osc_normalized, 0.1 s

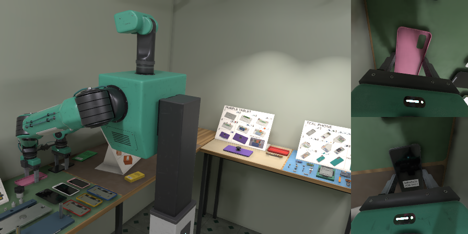R 725 -127 12, 0 1 -100, 100 5 0, 70. L 723 69 13, 0 -1 -100, -100 2 0, 74. Base. Camera -619 943 801, 47 -84 -26, -86 -50 7

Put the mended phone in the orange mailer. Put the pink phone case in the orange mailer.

[-0.010, 0.001, 0.067, 0.000, 0.000, 0.000, -0.12, -0.018, -0.002, 0.070, 0.000, 0.000, 0.000, -0.22, 0.000, 0.000, 0.000]
